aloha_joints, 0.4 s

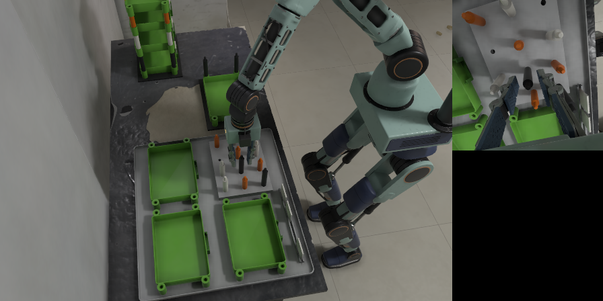R joints 14 42 28 108 -32 39 -57, 496 65 95, -1 -1 -100, -100 -1 1, 38. Torso joints 371. Base. Camera 653 800 1128, -9 -60 -80, -99 16 -1
[0.245, 0.731, 0.496, 1.886, -0.552, 0.672, -0.987, 0.27, 0.371, 0.000, 0.000, 0.000]

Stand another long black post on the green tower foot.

[0.240, 0.738, 0.490, 1.886, -0.559, 0.663, -0.982, 0.00, 0.371, 0.000, 0.000, 0.000]
